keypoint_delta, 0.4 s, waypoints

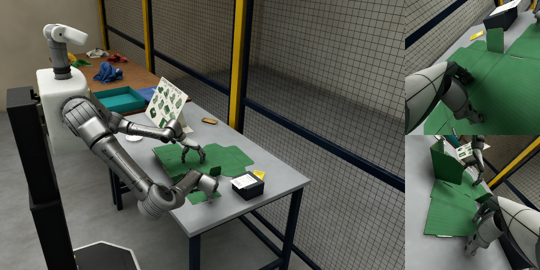R 53 1054 1321, 13 97 20, 3 -20 98, 21, tips 15 24 122, 18 74 123, 7 47 81, -11 44 72. L -40 1045 1615, 1 100 -7, -100 1 -6, 85, tips 10 0 134, 25 -101 136, 6 -101 133, -11 -103 131. Base. Camera 1063, 1 48 88, 100 -2 0

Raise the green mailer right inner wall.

R496481499500495530499496504t501504500m500500500r500501500 L497517500502499498493500497t500499500i500500500m501500502r500500500 B500500500
